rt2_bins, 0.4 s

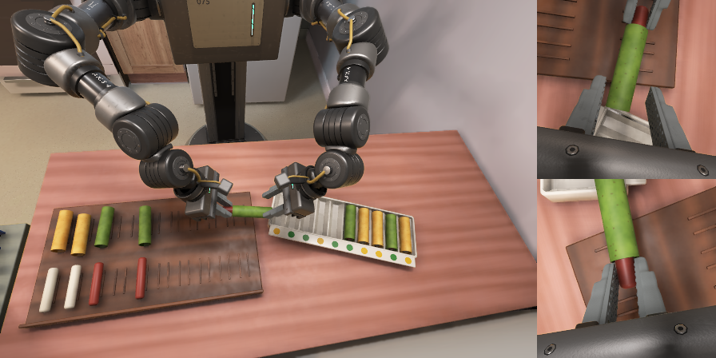R 665 -79 94, 10 49 -87, 98 -21 0, 18. L 686 22 126, -9 -56 -82, -99 16 0, 41. Base. Camera 932 -93 725, -46 19 -87, 21 97 10

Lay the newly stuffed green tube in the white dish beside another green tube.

0 129 130 128 128 128 133 222 128 128 128 128 128 128 160 128 128 128
